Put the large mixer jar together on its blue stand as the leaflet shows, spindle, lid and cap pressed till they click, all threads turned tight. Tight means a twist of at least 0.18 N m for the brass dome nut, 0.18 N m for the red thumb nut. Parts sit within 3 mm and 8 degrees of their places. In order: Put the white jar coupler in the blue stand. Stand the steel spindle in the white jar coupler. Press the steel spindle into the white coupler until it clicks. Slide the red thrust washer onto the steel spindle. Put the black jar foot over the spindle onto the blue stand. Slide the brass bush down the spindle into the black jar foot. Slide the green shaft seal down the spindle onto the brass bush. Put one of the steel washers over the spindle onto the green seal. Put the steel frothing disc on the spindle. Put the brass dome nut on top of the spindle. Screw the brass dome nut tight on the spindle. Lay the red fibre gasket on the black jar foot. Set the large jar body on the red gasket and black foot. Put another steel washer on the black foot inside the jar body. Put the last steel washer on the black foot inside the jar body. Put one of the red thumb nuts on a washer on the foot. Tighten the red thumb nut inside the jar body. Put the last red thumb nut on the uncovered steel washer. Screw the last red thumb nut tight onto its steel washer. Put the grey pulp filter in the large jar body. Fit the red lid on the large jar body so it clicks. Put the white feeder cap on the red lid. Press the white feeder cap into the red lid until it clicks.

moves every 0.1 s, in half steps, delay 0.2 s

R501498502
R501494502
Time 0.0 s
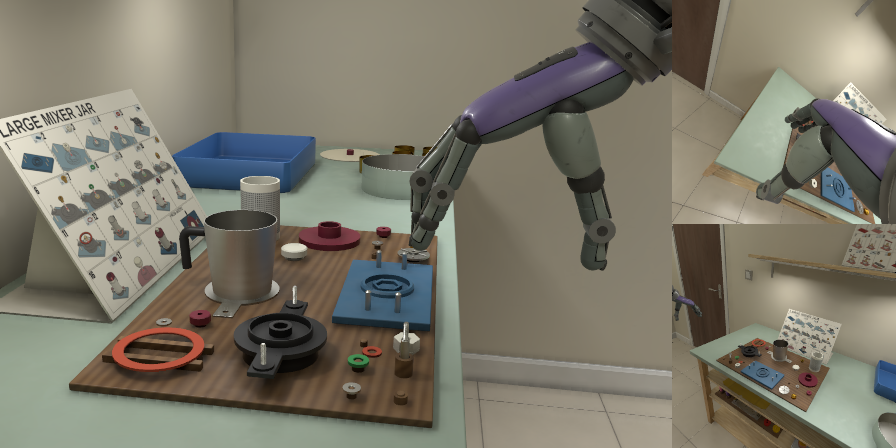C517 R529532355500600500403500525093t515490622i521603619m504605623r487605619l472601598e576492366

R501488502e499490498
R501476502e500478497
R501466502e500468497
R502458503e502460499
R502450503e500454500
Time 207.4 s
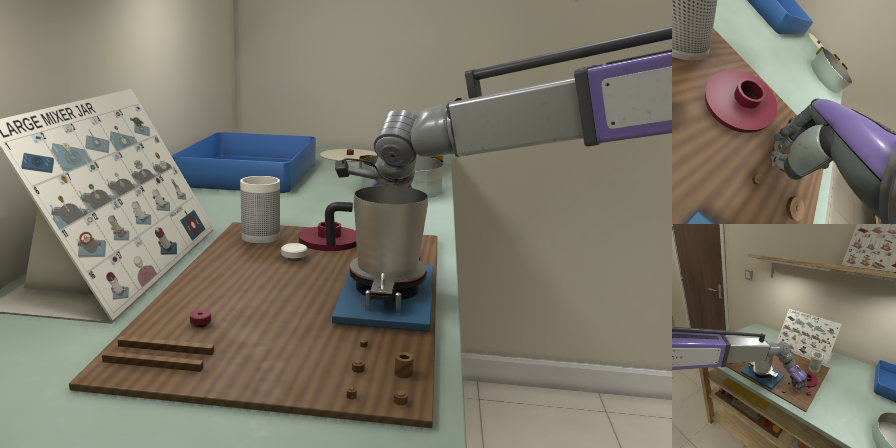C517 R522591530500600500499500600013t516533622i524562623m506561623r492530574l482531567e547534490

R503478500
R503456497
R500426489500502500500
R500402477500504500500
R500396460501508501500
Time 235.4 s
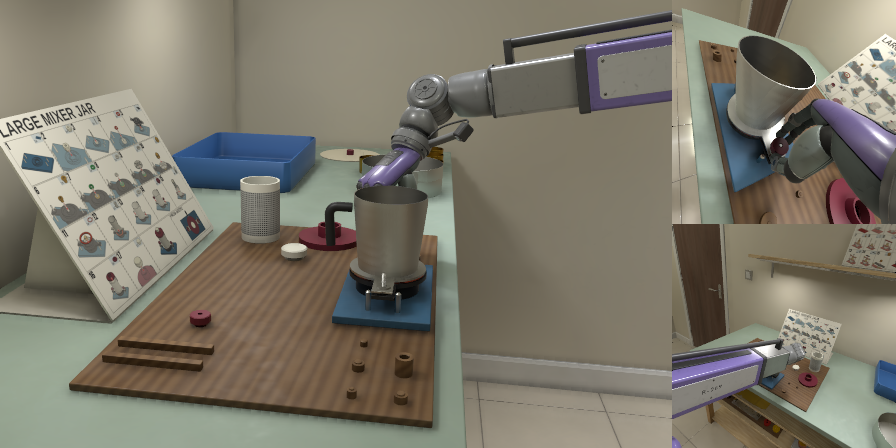C517 R525577498511598484417500445022t516530621i523567622m506566622r491531577l482532569e564524516

R504500500502582499500r500499496l501499496
R504500500500596500500t502511497i499494499m500494498r500499496l501499496
R504498500500602500500t503513496m500493498r500499496l501499496
R504498500501598502500t503515495i498493498m499492497r500499496
R504500498501590502500r500499496
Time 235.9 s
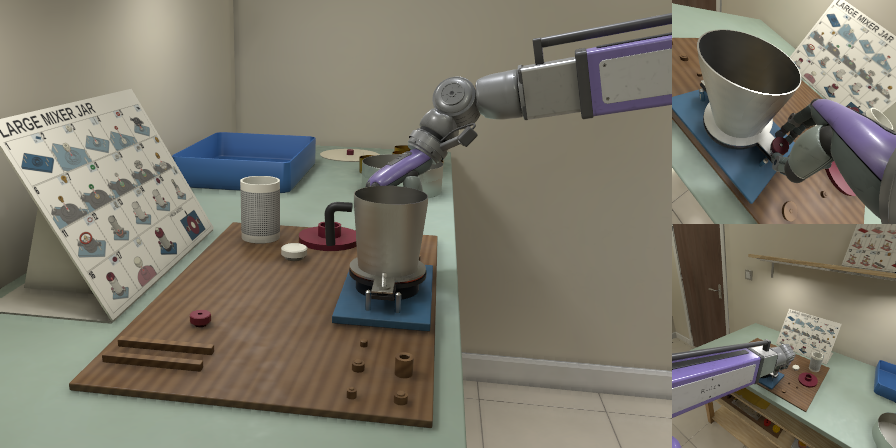C517 R525578498503598481400502493021t514531621i524567623m506566622r492530572l483530562e575523506

R504500498503588501500t503516495i499491498m499491497r500499496l500501499
R504498498502592499500r500500496l500501499
R502498499503576501500t502510497i499495499m500495498r500500498
R498498501503538501500t500502500i499499500m500499500r500500501l500499501
R499498503500496500500t500499500i499501500m500501500r500500502l500499501
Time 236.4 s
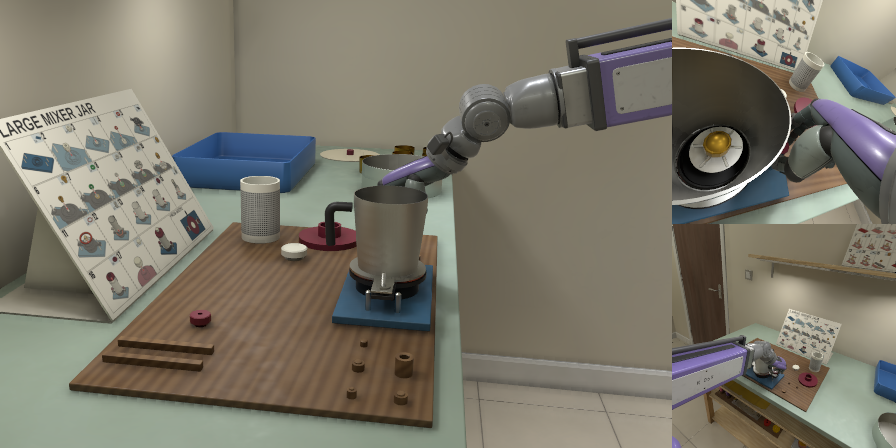C517 R526578498489598484424502565020t515531621i524566623m506565622r492528567l484530558e578523485

R499500503500450500500i500501500m500501500
R500500504500420500500t500500499i500501500m500501500
R500500504500412500500t500500499i500501500m500501500
R499498503500412500500t500497500i500504500m500504500
R497498503498406501500
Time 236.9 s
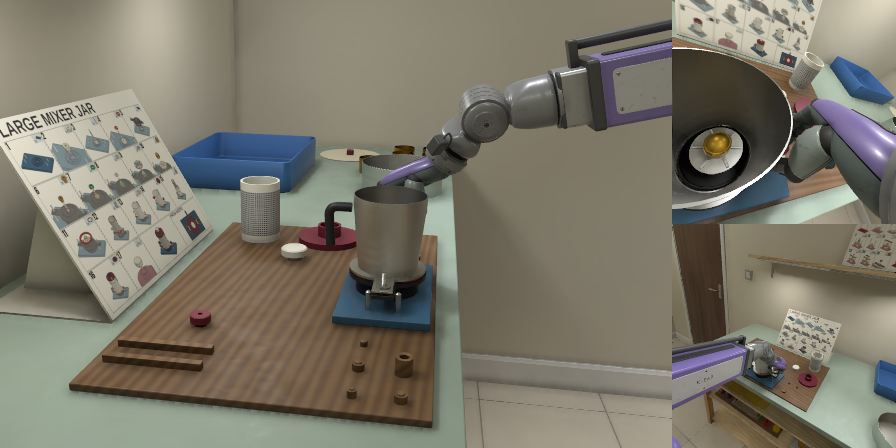C517 R526578498489598485425501566024t515529622i524568623m505567623r492528568l483530558e579523489

R496496502498398501500t500498501i500501500m501501500r500501503l500500503
R496496502498396501500t500503500i500496500m501496500r499503509l499503512
R496498500498400501500t500504500i500496500r499503509
R497498499496428502500t500505500i500496500m500496500
R500498500496468500500t500501500i500496500m500501500
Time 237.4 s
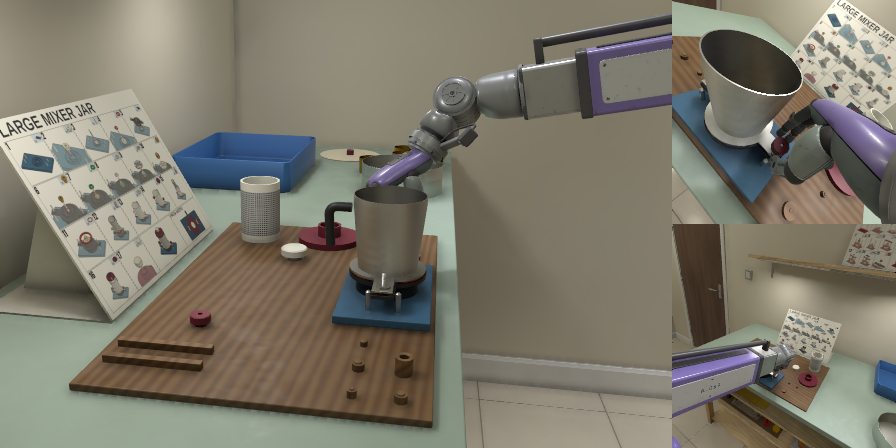C517 R525578498506598483403502474028t515527622i524570623m506569623r492529572l483530562e571523509

R502498499497492499500t500499500i500496500
Rt500502500i499500500m500499500
Rt501510497i499497499m500494498r500499497l500500499
Rt501514496i499495499m500492498r500499496l501499496
R503498501500526500500t501511497m500494499r500499496
R503498503502564499500t501512496i500494499m500494498r500499496l502500496
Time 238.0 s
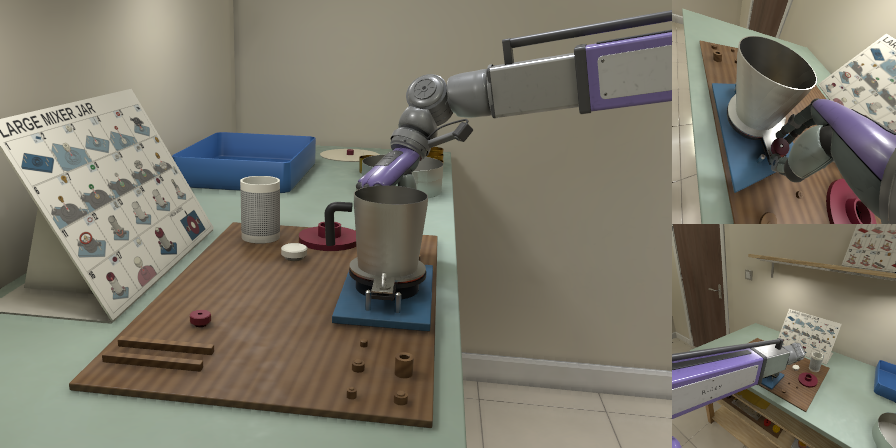C517 R525578498511598484417501445023t515529622i523567623m506567623r491532579l482532570e564524516

R505500502502590499500r500499496l502500496
R505500502500600500500t501513495i499493498m499493497r500499496l501500496
R504498500501600502500t502515495i498492498m499491497r500499496l501499496
R504498500501594502500t502516494r500499496l500499496
R504498498503588501500r500499496l500499496
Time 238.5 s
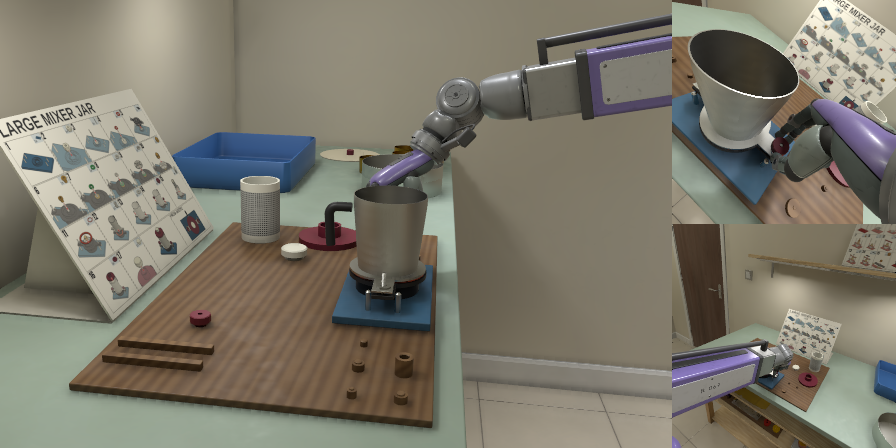C517 R525578498502598480400502501020t515531622i524566623m507566623r491530573l484531563e576523504

R504498498503588501500i499492498r500499496
R504498498502590499500t502515495m500493497l500500499
R500498500503564501500t501507498i500497499m500497499r500500499
R499498503503522501500t501500500i500501500m500501500r500501502l500500501
R501500502500474500500t500499500
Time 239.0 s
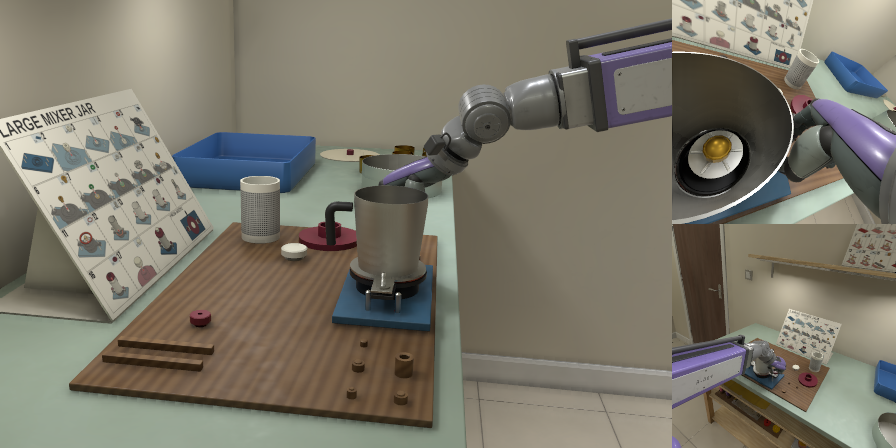C517 R526578498486598486435502576020t515531621i524566623m506566623r492528567l483530558e578523483

R501500502499434498500i499501500m500501500
R500500504499416498500t500499500i500501500m500501500l500500501
R498498505500412500500t500498500i500502500m500502500
R497498503498410501500t500494500i500505500m500505500r500500501l500500503
R497498503498402501500r500501503l500501506
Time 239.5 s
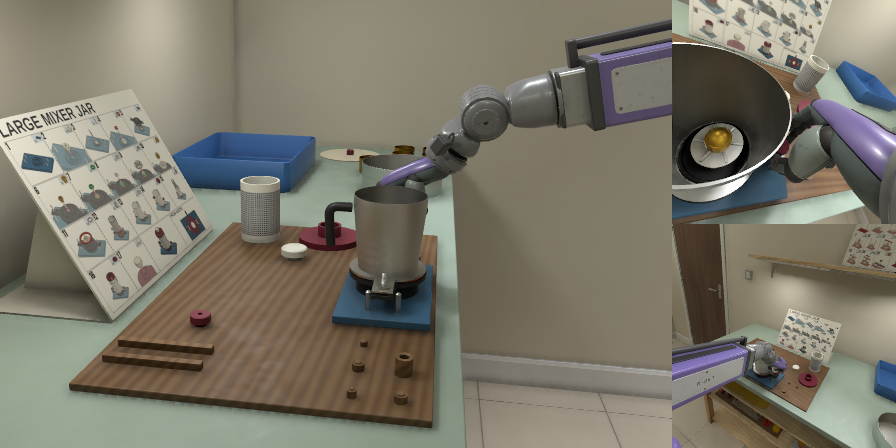C517 R526578498491598483416502554024t515529622i523568623m506568623r492529569l483530558e579523490

R496496502499396503500i500503500r500502504l500500505
R496496500498398501500r500502504l499502508
R497498499498408501500r500501503
R498498501496444502500r500500502l499501505
R501496502497480499500r500500502l500501502
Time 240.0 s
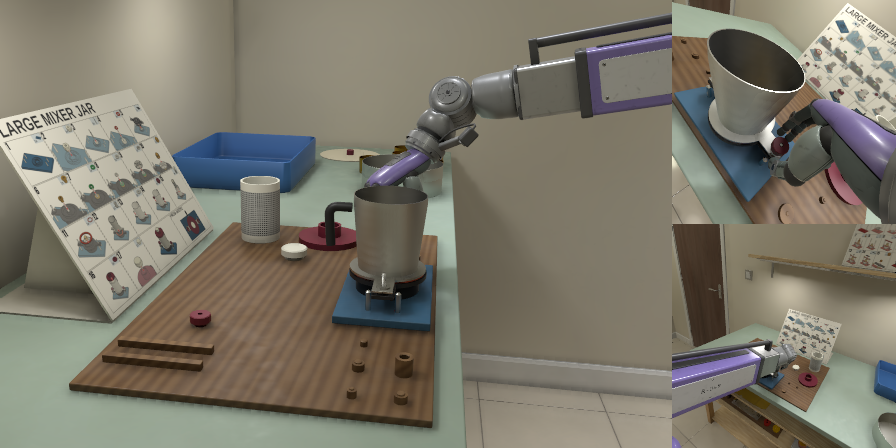C517 R525578498508598484406502467035t515523622i524573623m506573623r492531574l483531565e570523511

Rl500501502
Rr500500501
R500500500498500501500
hold
hold
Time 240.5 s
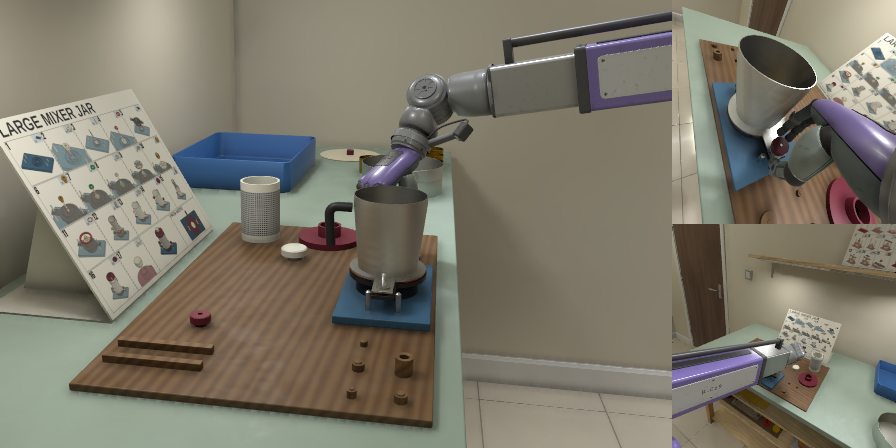C517 R525578498512598485417501445035t515523622i524573623m506573623r492532577l482533570e564524515

Rt500501500m500498500
R502496499t500505500i500496500m500495500
R502496499500502500500i500493500
Rt500504500i500491500m500495500
Rt500504500i500496500m500495500
Ri500501500
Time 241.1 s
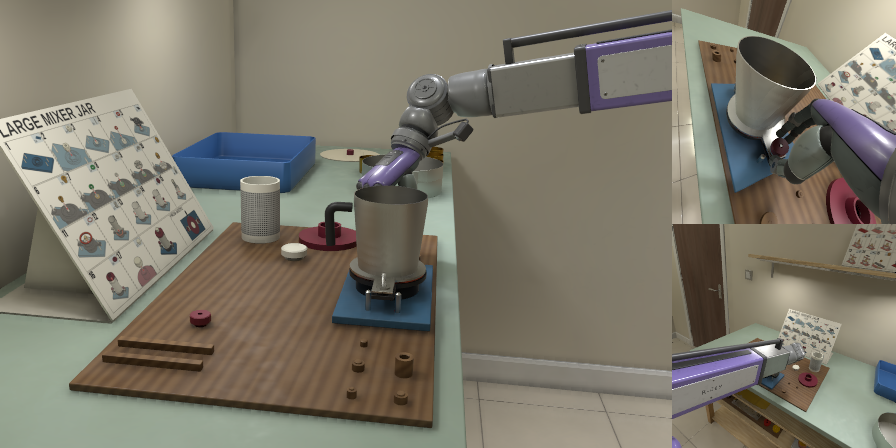C517 R525577498511598484416501446026t515527622i524568623m506568623r492532578l482533570e564524516

Rt500499500i500499500m501500500
R501500502500506500500t501506498i499495499m500497498r500499499l501499500
R503500501500540500500t501512496i499492498m500494497r500499496l501499496
R505500502502576499500t501510497i499494499l502499496
R507498501502596499500t501511497i499494499r500499496l502499496
R504498500501602502500t502514496i499493499m500494498r500499496l502500496
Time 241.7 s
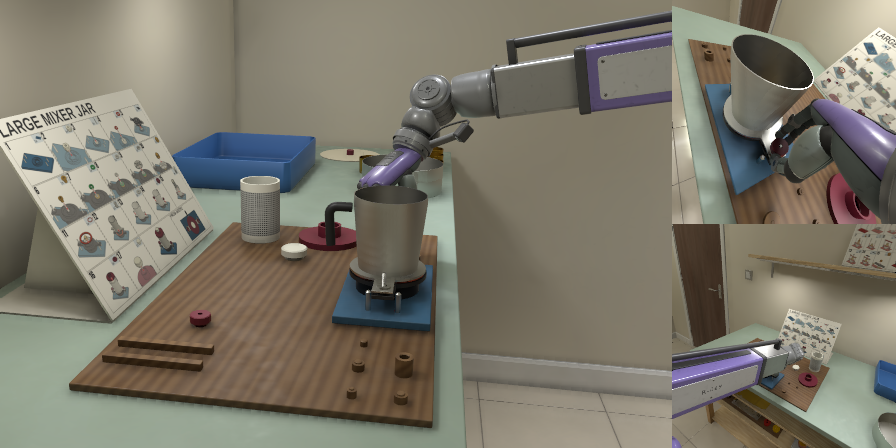C517 R525578498509598483410501456021t515529621i524565623m506565622r492531577l482532569e567524514

R504498500501600502500t502515495i499491498m500493498r500499496l501499496
R504498498501592502500t503516494m500492497r500499496l501499496
R504498498501588502500r500499496l500499496
R503500497503588501500m499492497r500499496
R501498497503582501500t502511497i499494499m499494498r500500498l500500499
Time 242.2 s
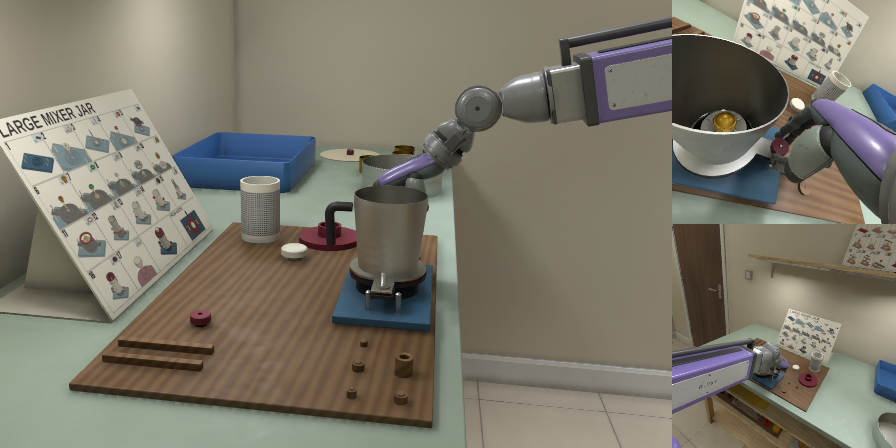C517 R526578498495598481406502535020t514530621i524565623m507565622r492530572l484531562e580523494

R500496500503548501500t500503500i500498500m500499500r500500501l500500501
R501498502502506499500t500499500i500501500m501501500r500501502l500500502
R501500502499458498500
R499500503499424498500i500501500m500501500
R500498504500412500500t500499500i500501500m500501500
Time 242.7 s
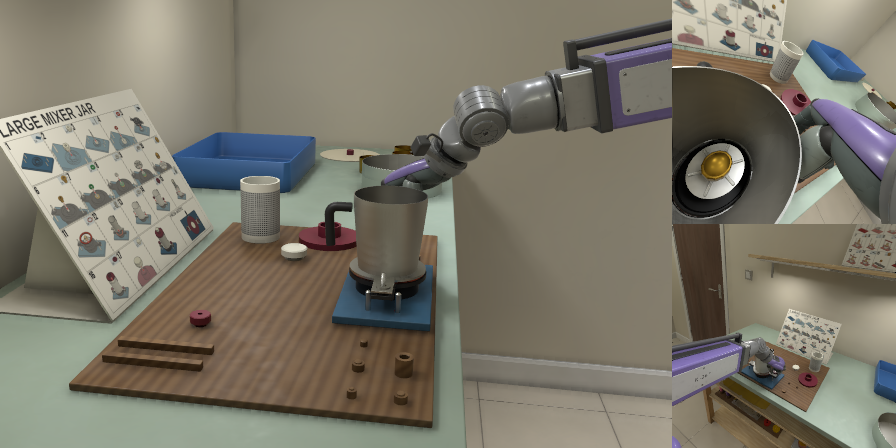C517 R526578498485598488442501582022t514528622i525565623m506566623r492529570l483530560e577523481

R497498503498410501500t500497500i500503500m500503500
R497498503499406503500t500495500i499506500m500506500r500500503l500500503
R497498503499400503500m500505500r499501503l500500504
R496496502498398501500t500504501i499494500m500496500r499502507l499502509
R496496500498398501500t501505501i500493500m500495500
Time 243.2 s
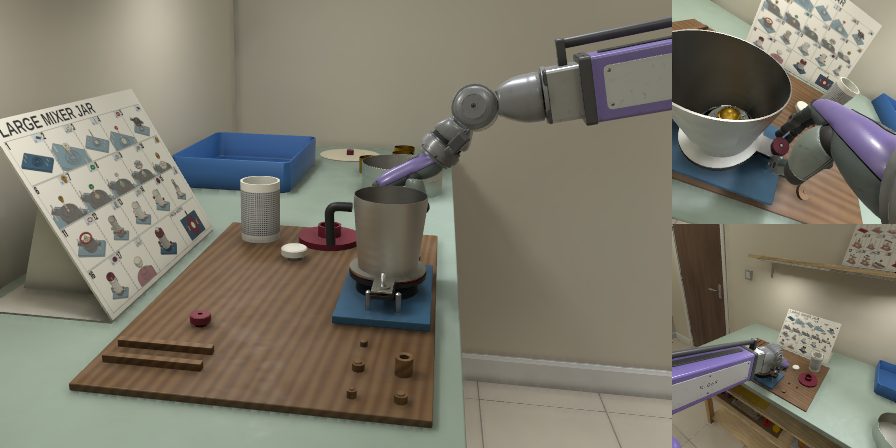C517 R526578498499598482401502517029t515525621i524570623m507570623r492530571l483530561e578523500

R498498501496418502500i500492499
R499498503496460502500t500505500m500495500
R500498500497488499500t500507498i499494499m500498499r500499499
Rt501513495i499491498m499495498r500499496l501500497
R502498499500500500500t502519493i498488498m499493497l502499496
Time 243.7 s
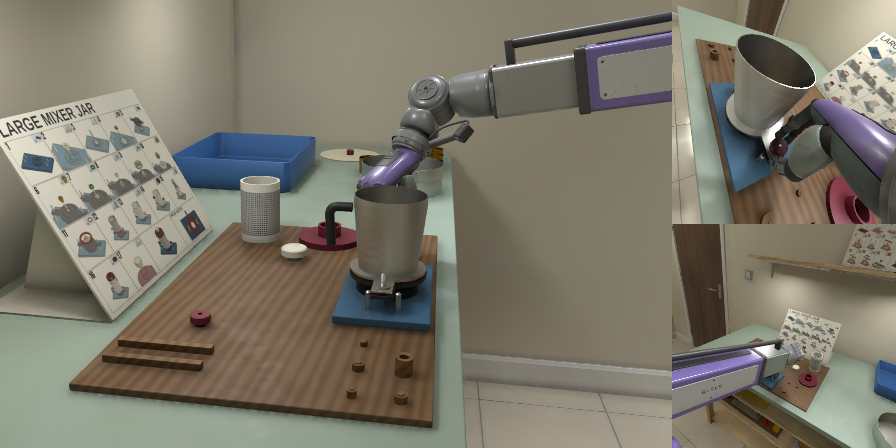C517 R525578498510598485416501447024t515528623i524566623m507567623r491532578l482532570e564524515

Rr500499496
R503498501500518500500i498488498r500499496l502499496
R503498501500556500500r500499496l501499496
R505498502500586500500t503515495i499490498m500495499r500499496l501499496
R507498501500598500500t504517494i498489498m500495498r500499496l501500497
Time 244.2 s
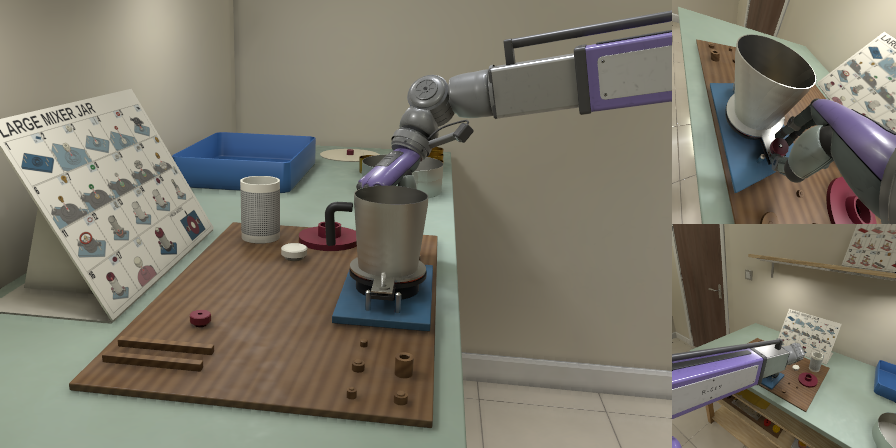C517 R525578498510598484414501449020t514529622i524565623m506564622r491530574l483531565e565524515

R506498499502600499500t505518494m500494498r500499496l501500497
R504498498503594501500r500499496l500500498
R504498498501590502500r500499496l500500498
R504498498501590502500t506518494r500500496l500501499
R501498497503590501500
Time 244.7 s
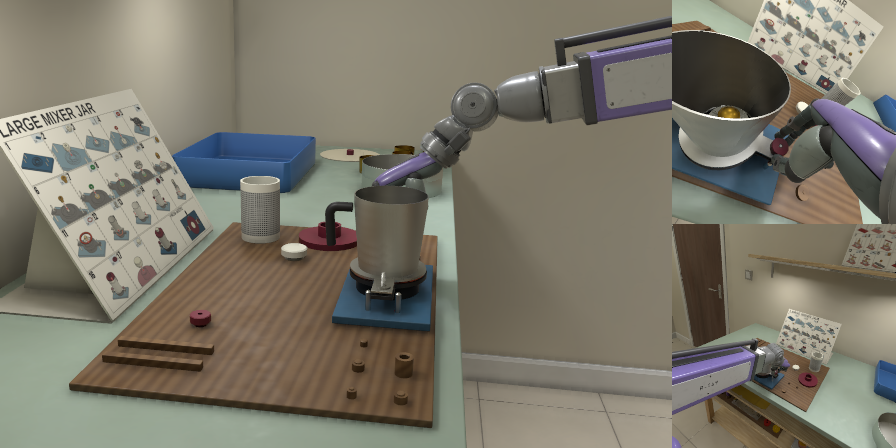C517 R526578498496598481405502532019t513529622i524564623m506564622r492529569l484530559e579523496

R499498498503570501500t503509497i499494499m500497499r500500499
R500498500t499500500i500499500m500500499r500500501l500499501
R501498502500484500500t500499500i500501500m500501500
R501498502499442498500m500501500r500500501
R500500504500418500500t501500500i500501500m500501500
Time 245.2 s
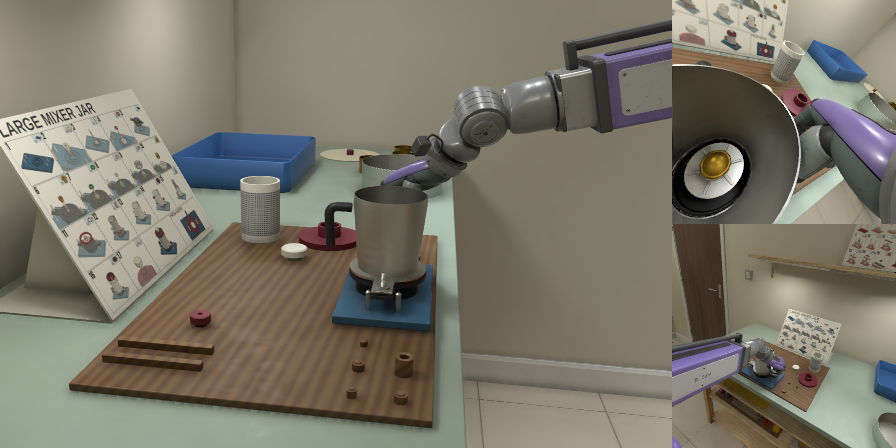C517 R526578498484598488443501582021t512528622i524564623m506564622r492529567l483530558e577523481

R500500504500412500500t500499500i500501500m500501500
R499498503500412500500t500495500i500505500m500505500r500500501l500500501
R496496502498406501500t501494500i499509499m500507501r500501503l500501505
R496496502498398501500t502503500i499502500m500501501r499503509l499503512
R496498502498398501500t502507500i500493499m500497501
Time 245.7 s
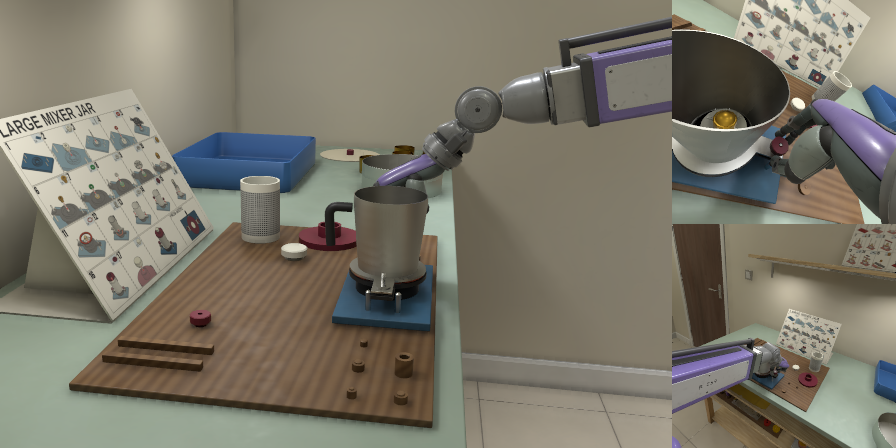C517 R526578498495598482406502535025t513527622i524567624m506566622r492528568l483530559e579523497

R496498502496404502500
R498498501496436502500t501505500m500495500
R500498500498472501500t500505498i499495499m500498499
Rt501512496i498492499m500495498r500499496l501500498
Rt501514495i498491498m500495497l502499496
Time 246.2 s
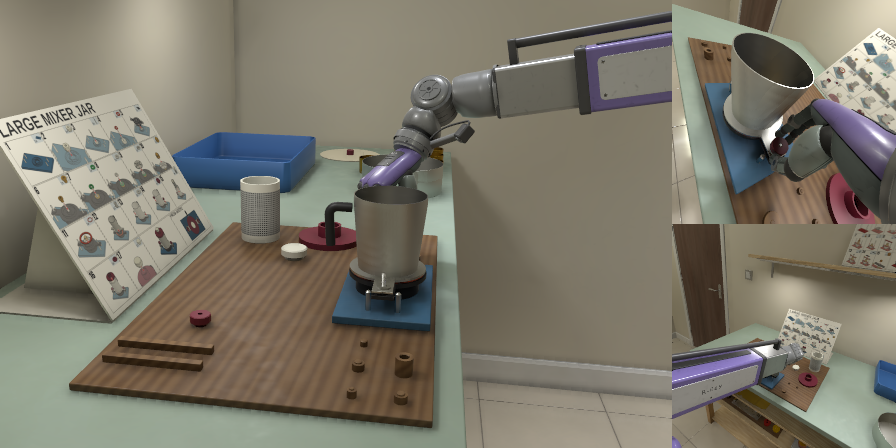C517 R525578498510598484413501450023t515529622i524567623m506567623r491532578l482532570e565524515

Rt501512496
R501498502499502498500t500513496i499491498m500495498r500499496l502499496
R503498501499532498500r500499496l501499496
R504498500500572500500r500499496l501499496
R507498501501594502500t502514496r500499496l501499496
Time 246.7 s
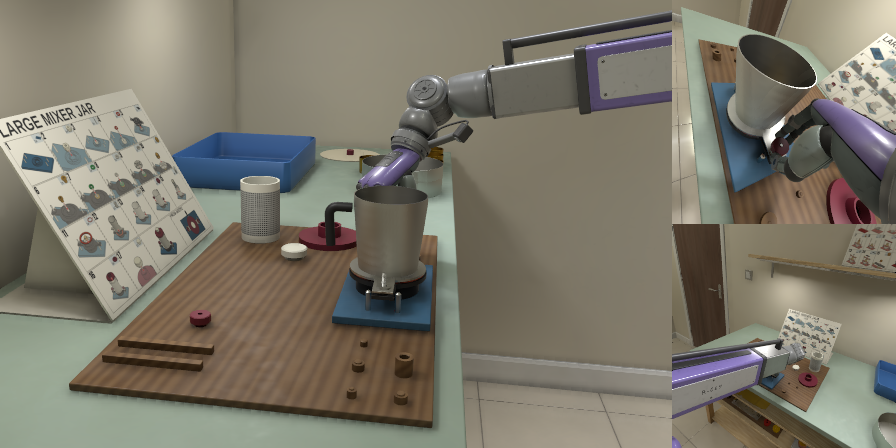C517 R525578498511598484416501445021t515530622i524566623m506566622r491531575l483531565e564524515

R505498502501600502500t503515495i499490498m500494498r500499496
R504498500500598500500t504517494i498489498m500492498r500499496l500500498
R504498498502590499500t504518494r500499496
R504498498503588501500r500500496l500501499
R502498499503590501500r500500496l500501499
